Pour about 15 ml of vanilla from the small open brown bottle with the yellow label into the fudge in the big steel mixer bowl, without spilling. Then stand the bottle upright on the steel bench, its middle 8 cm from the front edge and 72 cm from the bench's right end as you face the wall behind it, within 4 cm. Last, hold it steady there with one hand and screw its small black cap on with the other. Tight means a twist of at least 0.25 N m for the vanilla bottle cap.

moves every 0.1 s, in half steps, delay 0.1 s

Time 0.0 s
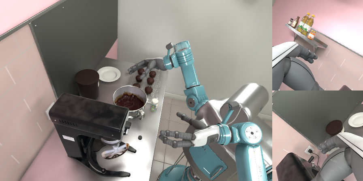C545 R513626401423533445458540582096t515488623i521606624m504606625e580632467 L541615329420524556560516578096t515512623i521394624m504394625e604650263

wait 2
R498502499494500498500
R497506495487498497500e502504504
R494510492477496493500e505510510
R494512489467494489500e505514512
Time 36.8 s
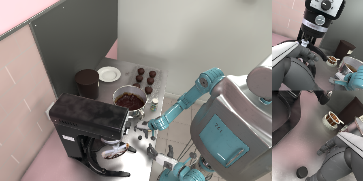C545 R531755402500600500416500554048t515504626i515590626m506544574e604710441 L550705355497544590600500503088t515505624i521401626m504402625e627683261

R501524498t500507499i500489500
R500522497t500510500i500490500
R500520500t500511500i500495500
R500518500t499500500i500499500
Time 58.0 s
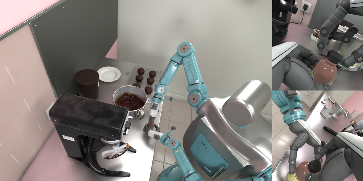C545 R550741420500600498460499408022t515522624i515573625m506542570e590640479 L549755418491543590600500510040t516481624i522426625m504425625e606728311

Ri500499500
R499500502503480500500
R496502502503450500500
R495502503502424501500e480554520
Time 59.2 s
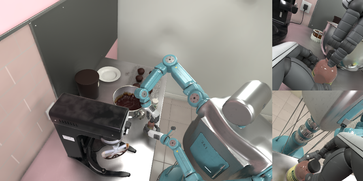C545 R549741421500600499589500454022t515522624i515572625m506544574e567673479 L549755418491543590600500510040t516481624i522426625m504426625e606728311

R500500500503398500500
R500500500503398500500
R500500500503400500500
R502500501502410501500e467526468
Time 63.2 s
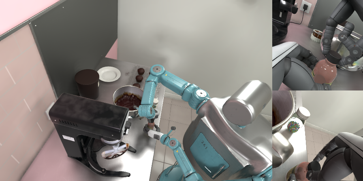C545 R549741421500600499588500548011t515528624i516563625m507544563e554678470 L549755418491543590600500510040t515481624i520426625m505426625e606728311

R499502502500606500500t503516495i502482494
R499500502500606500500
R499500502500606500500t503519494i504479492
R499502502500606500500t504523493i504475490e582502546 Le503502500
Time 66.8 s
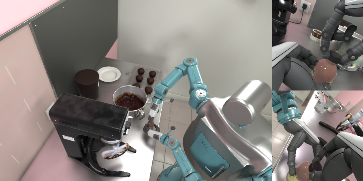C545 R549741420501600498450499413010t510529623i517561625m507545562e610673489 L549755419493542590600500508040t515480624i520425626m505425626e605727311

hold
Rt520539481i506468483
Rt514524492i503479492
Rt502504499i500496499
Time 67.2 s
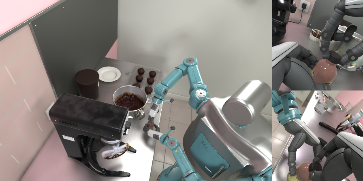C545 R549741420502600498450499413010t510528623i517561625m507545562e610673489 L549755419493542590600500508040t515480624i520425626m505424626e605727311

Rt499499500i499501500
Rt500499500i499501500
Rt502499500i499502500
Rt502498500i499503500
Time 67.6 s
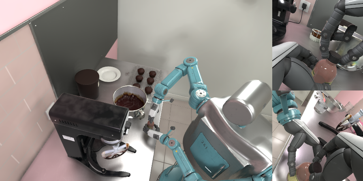C545 R549741420502600498449499414013t508526623i517563625m507545562e610673489 L549755419493542590600500508040t516480624i520425626m505425626e605727312

Rt504493500i499509500m500499503
Rt505489500i499517500m500498507
Rt504489501i498520500m500499508
Rt503493501i499510500m500499507
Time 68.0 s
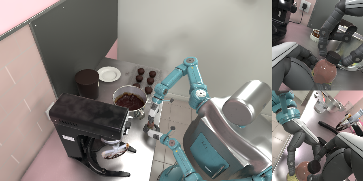C545 R549741420501600498449499414027t512518624i516575625m507543567e610673489 L549755419492543590600500509040t515480624i520425626m505425626e605728311

Ri500502500m500500505
Ri500497500
Rt501500500
Rm500500501
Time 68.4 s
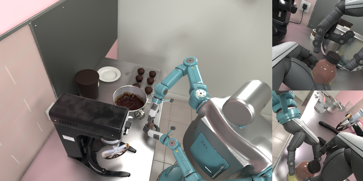C545 R549741420501600499450499414034t514513624i515581625m507543573e610673489 L549755419492543590600500509040t515480624i520425626m505425626e606728312

hold
hold
R500498500500498500500
R500492500500496500500 Li501524493m499514495
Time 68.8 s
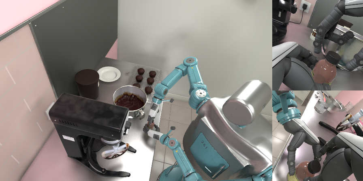C545 R549741420501600499450499413034t515513624i515580625m507543574e610673489 L549755419492543590600500509040t515480624i520425626m505425626e606728312

R500484500500490500500
R499474502500482500500
R496462502500476500500
R490450502500470500500 Lt503467490i499522494m500513496
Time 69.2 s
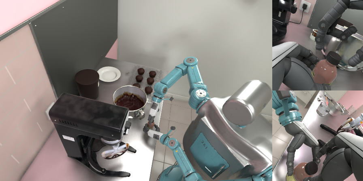C545 R549737420501600499458499409034t515513624i515580625m507543574e609673489 L549755419492542590600500509040t515481624i522426625m504425625e606728312

R487446502500466500500
R485452502500468500500
R487462502500476500500
R493474502500484500500
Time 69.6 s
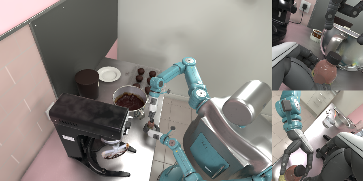C545 R546726421501600499480499402034t515513624i515580625m507543574e603674489 L549755419492542590600500509040t515481624i522426626m504425625e606728312

R496486502500490500500
hold
hold
hold
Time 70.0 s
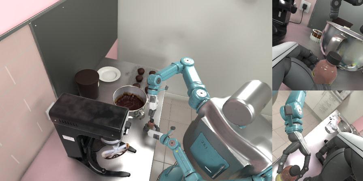C545 R545724421501600499486499401034t515513624i515580625m507543574e602674489 L549755419492542590600500509040t515481624i522426626m504425625e606728312

Lt502479495i499514497m500508498
Lt500496500i500502500m500501500
Lt500501500i500499500m500499500
Lt500501500i500498500m500498500
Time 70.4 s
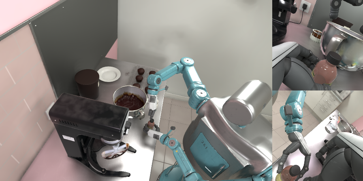C545 R545724421501600499486499401034t515513624i515580625m507543574e602674489 L549755419492542590600500509042t515483624i522425626m504425626e606728312

Lt500501500i500498500m500498500
Lt500502500i500498500m500498500
Lt500507500i500493500m500494500
Lt500511500i500489500m500488500
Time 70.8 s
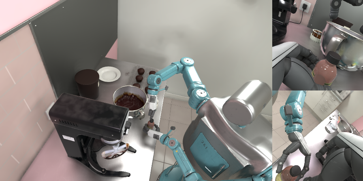C545 R545724421501600499486499401034t515513624i515580625m507543574e602674489 L549755419492543590600500509047t515485624i522422626m504422626e606728312

Lt500513500i499487500m500486500
Lm500491500
hold
hold
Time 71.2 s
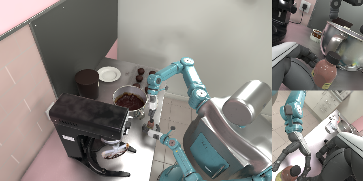C545 R545724421501600499486499401034t515513624i515580625m507543574e602674489 L549755419492543590600500509074t515498625i521409626m504408626e606728312

hold
hold
Lt501499500
hold
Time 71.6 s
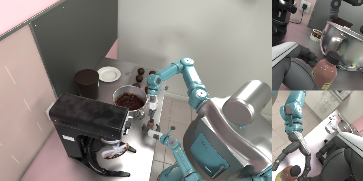C545 R546724421501600499486499401034t515513624i515580625m507543574e602674489 L549755419492543590600500509075t515499624i521408626m504408626e606728312

L500500497
L501496493
L502492483e505506483
L502486470e509510471
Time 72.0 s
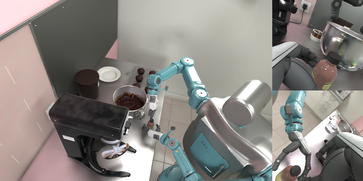C545 R545724421501600499486499401034t515513624i515580625m507543574e602674489 L549754418492542590600500509074t515498624i521408626m504408626e606728310

Re500508500 L504478459e512512460
L504470450e514512451
L504466447e512510450
L504466450
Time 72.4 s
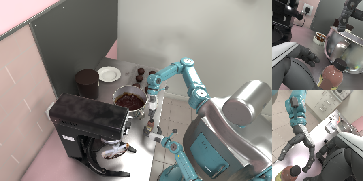C545 R545724421501600499486499401034t515513624i515580625m507543574e602675489 L550749409492543590600500509074t515498624i521408626m504408626e608731300

L503472460
L501482474
R500500500 L502490486
L501496493
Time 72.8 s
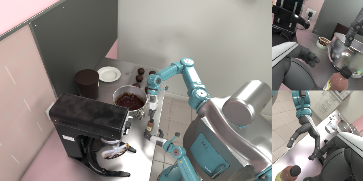C545 R546724421501600499486499401034t515513624i515580625m507543574e602676489 L550744401492543590600500509074t515498624i521408626m504408626e608729294

hold
hold
hold
hold
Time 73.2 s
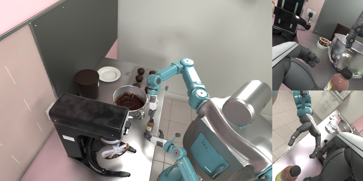C545 R546724421501600499486499401034t515513624i515580625m507543574e602676489 L551744401492543590600500509074t515498624i521408626m504408626e608729293

hold
hold
hold
hold
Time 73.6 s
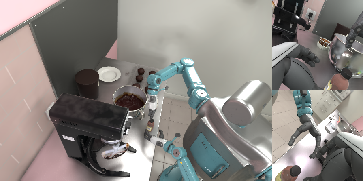C545 R546724421501600499486499401034t515513624i515580625m507543574e602676489 L551744401492543590600500509074t515498624i521408626m504408626e608729293

hold
hold
hold
hold
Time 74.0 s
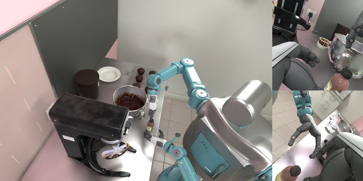C545 R546724421501600499486499401034t515513624i515580625m507543574e602676489 L551744401492543590600500509074t515498624i521408626m504408626e608729293

hold
hold
hold
hold
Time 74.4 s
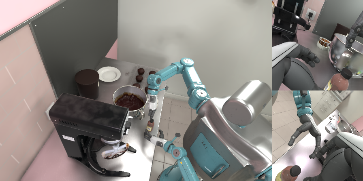C545 R546724421501600499486499401034t515513624i515580625m507543574e602676489 L551744401492543590600500509074t515498624i521408626m504408626e608729293

done
